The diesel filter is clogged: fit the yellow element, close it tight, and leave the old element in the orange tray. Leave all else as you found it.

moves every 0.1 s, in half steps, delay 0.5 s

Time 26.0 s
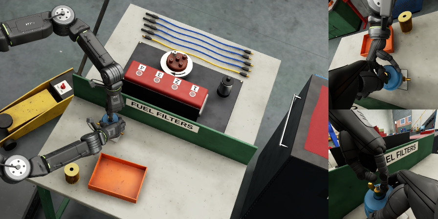C558 R494927494483563575597500523065t513501605i519579605m504579605r491580602l477576591e417886416 L495914503484593534464462585000t528435579i527411603m504466554r492468549l481469546e443855559

L445498508i495506503
L444498489
L455500467i499508504
L470498451i501505502e509494484
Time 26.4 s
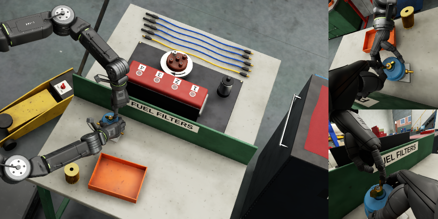C558 R494927494483563575597500523065t513501605i519579605m505579605r491580602l477576591e417886416 L496914510485593534464463585000t528435579i527401598m504466554r492468549l481469546e440855564

Rt498536495i498480500m499489500 L493498443i502504502e523494464
Rt498537495 L514498443i503501500
L532500457i503500500
Rt499538494i498479499 L545500473i504496498
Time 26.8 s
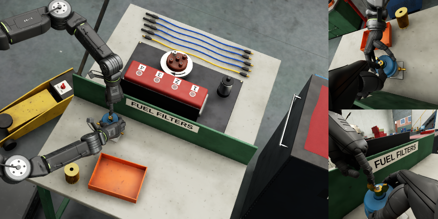C558 R494927494483564575597500523065t513501605i519578605m504579605r491580602l477576591e417886416 L489914511485593534463463585000t528435579i520406601m504466554r492468549l481469546e437855569

Rt499540493i498478499m500488499 L551500497i504494498
L550500516i503492497
Rt499538493 L538500535
Rt499537494 L524500548i499490497
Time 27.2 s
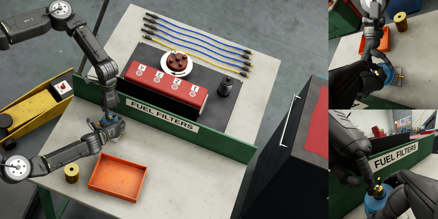C558 R494927494483564575597500523065t513501605i519578605m504579605r491580602l477576591e417886416 L489914504485593535463462585000t528435579i521415604m504466554r492468549l481469546e440854563

Rt500535495i499478500 L502500555i496489497
Rt500533496i499479500m499488499 L482500551i493492498
Rt499532496i499480500 L464502537i490496500
Rt499532496 L449500520i490500501e474492539
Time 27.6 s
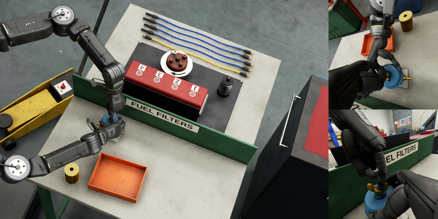C558 R494927494483564575597499523064t512502605i518579605m504579605r491581602l477576591e417886416 L495913503484593534465462586000t528435579i530417604m504466554r492468549l481469546e442855559

Rm499489500 L447500498i492504503e483490526
L449500477i494509505
L464500460i498512507
Rt500539494i498479499m500489499 L480500447i503514508
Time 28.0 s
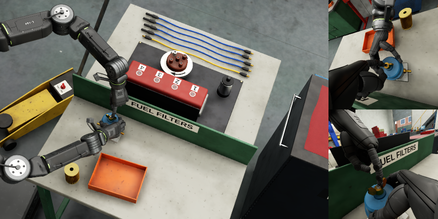C558 R494927494483563575597499523065t513502605i519579605m504579605r491581602l477576591e417886416 L495913510485593534465463586000t528435579i532398596m504466554r492468549l481469546e439856565

L506502448i503513507
Rt500538494 L526502452i506511505
Rt500537495i498480500 L540502469i508509504
L549500490i506504502
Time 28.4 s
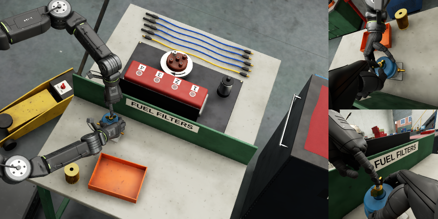C558 R495927494483563575597500523065t513501605i519578606m504579605r491580602l477576591e417886416 L489913510485593534463463585000t528435579i515393594m504466554r492468549l481469546e437854568

Rt500535495m499490499 L548498515i504498499
L538498528i502496498
L515498517i501496498
L491500496
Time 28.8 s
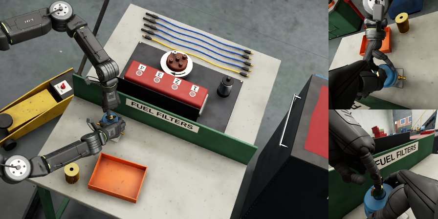C558 R494927494483564575597499523065t513501605i519578605m504579605r491580602l477576591e417886416 L490913503485593534463462585000t528435579i520409602m504466554r492468549l481469546e441855562

L484500487i500499500
hold
hold
hold
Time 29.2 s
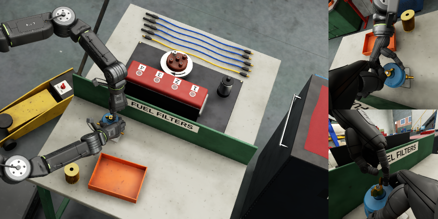C558 R494927494483564575597499523065t513501605i519578606m504579605r491580602l477576591e417886416 L497913504484593534464462585000t528435579i524409602m504466554r492468549l481469546e442856559

hold
L509500510
L518500520
L516500535e499500508
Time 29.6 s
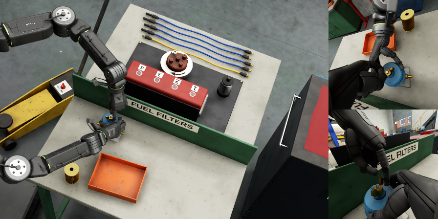C558 R494927494483564575597499523065t513501605i519578606m504579605r491580602l477576591e417886416 L495913503485593534464462585000t528435579i524408602m504466554r492468549l481469546e442856560

L502500544e489498522
L482498545e480496535
L465498540e477496540
L454498525e476496540
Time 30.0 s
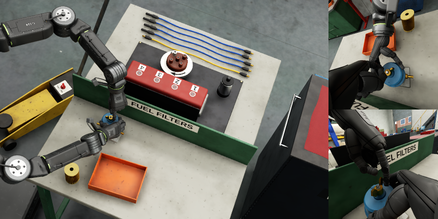C558 R494927494483564575597499523065t513501605i519578606m504579605r491580602l477576591e417886416 L497913504485593534464462585000t528435579i524408602m504466554r492468549l481469546e442856560

L446500506i499506502e478496534
L448500484
L457500468i501507502
Rt501534496i498481500m500490500r499495500 L474498453
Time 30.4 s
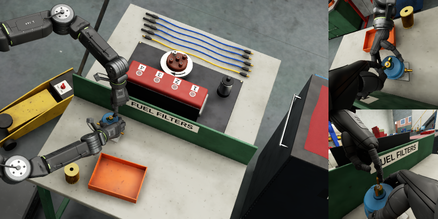C558 R494927494483563575597499523065t513501605i519578606m504579605r491580602l477576591e417886416 L495913511485593534464463585000t528435579i524403600m504466554r492468549l481469546e440855564

L491498447i503503501
L512498449
Rt501535495i498480499r500493501 L530498458i503499500
Rt501536494i498479499m500489499 L543500474
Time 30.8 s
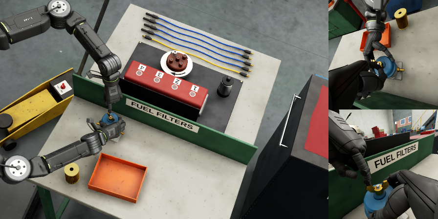C558 R494927494483564575597499523065t513501605i519578606m504579605r491580602l477576591e417886416 L488913510485593534463462585000t528435579i521411603m504466554r492468549l481469546e437855569

L549500490i502494498
L548498510i501492498
Rt501534496i498481500r500494500 L540498529i501492498
Rt500530497i498482500m500490500 L525498545i500494498
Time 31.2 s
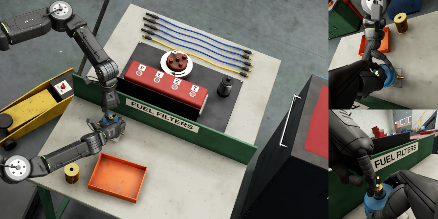C558 R494927494483564575597499523065t513501605i518578606m504579605r490580602l477576591e417886416 L489913503485593535463462585000t528435579i524416604m504466554r492468549l481469546e440855564

Rt500527498i498484500m500492500r500495500 L508498551i497495498e487498527
L486498551i495497499e480494535
Rr500494501 L468498541
Rt500529498m499491500 L455498527i496501501
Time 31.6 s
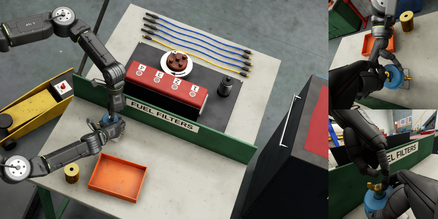C558 R494927494483564575597499523065t514501605i518579605m504579605r490580602l477576591e417886416 L497913504484593534464462585000t528435579i529409602m504466554r492468549l481469546e443856559

L446498511
Rt499530497i498484500r500495500 L446498489i499505503
Rt500532497i498483500 L454500471i500507503
Rt500536495i499481500m500490499r500495500 L468500455i503509504
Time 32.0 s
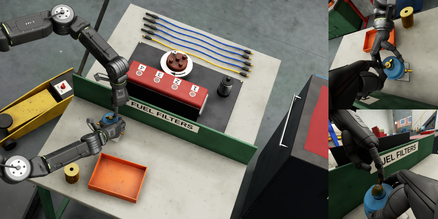C558 R495927494483564575597499523065t514501604i518578605m505579605r490580602l477576591e417886416 L496913510485593534464463585000t528435579i525400598m504466554r492468549l481469546e440855564

Rt500535496i499482500r501494501 L485500447i505509504
Rt499534496m500491499 L504500446i508508503
Rt499533497i499483500 L521500452i509504501
Rt499535496r500495500 L535502467i510499499
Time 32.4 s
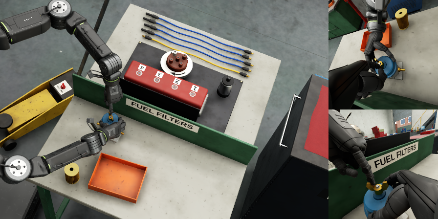C558 R495927494483564575597499523065t514501605i518578605m504578605r490579602l477576591e417886416 L489913510485593534463463585000t528435579i517403600m504466554r492468549l481469546e437855569

L543500483i509495498e523502458
Rt500536495i498482500 L543500504i507488497e515500474
L542498523i505484497e508500486
L530500538i500481496e498502506
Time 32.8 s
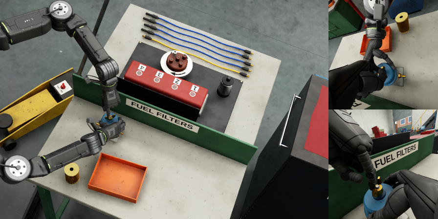C558 R494927494483564575597499523065t514500605i518577606m504578605r490579602l477576591e417886416 L489913504485593534462463585000t528435579i518418605m504466554r492468549l481469546e440855564

Rt499532496i499479500m500488500r501493501 L517502550i495485498e490502520
Rt498528497i500480500m500488500 L497502551i490487497e481498531
Rt497522499i500483501m500489500r501493501 L480500546i486489497
Rt496519499i499484501m500490500r501494501 L464498531i483493499
